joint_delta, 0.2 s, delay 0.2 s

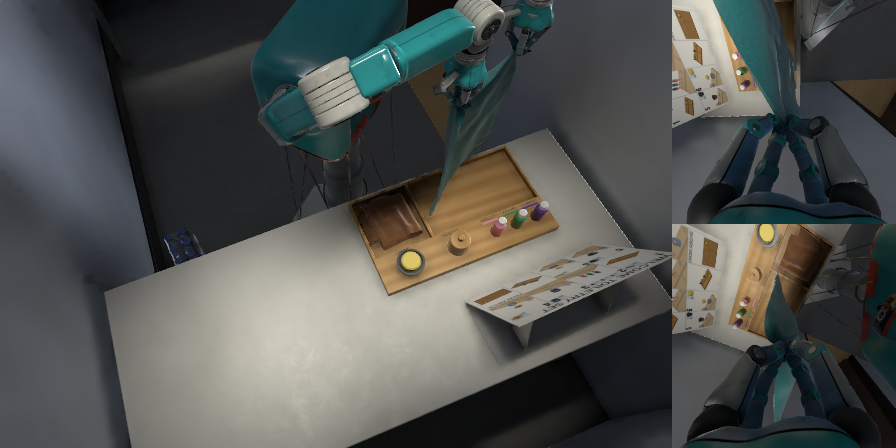R joints 142 49 -103 94 -38 86 122, 365 -88 516, 1 1 -100, -52 85 0, 2, tips 0 -4 124, 6 0 122, 0 11 125, -8 0 124. L joints 118 46 -74 81 -60 103 -113, 432 105 516, 3 -3 -100, -100 -3 -3, 0, tips 0 9 124, 7 0 124, 0 -4 127, -7 0 124. Torso joints 539. Base. Camera 519 -799 1355, -26 36 -90, 87 48 -6

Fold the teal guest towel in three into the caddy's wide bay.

R504491452476506486628498t500520487i477500483m500471480r526500481 L488452492410453473459500t500482488i475500483m500531480r526500481 B500500500
